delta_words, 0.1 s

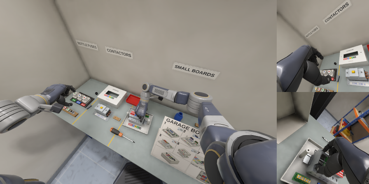R 31 647 327, -3 100 -4, -36 -5 -93, 27, tips 15 18 124, 15 74 125, 6 45 63, -10 43 56, -22 42 51. L -344 379 307, 0 92 39, 0 39 -92, 38, tips 15 -11 124, 15 -83 126, 7 -44 74, -10 -40 66, -21 -39 59. Base. Camera 726, 0 74 67, 100 0 0

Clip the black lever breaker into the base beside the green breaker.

R up 3 open 3t500497500i500503500m500500500r500500500l501500501 L right 0 open 1t500500500i500500500m500500499r500499500l500500500 B500500500
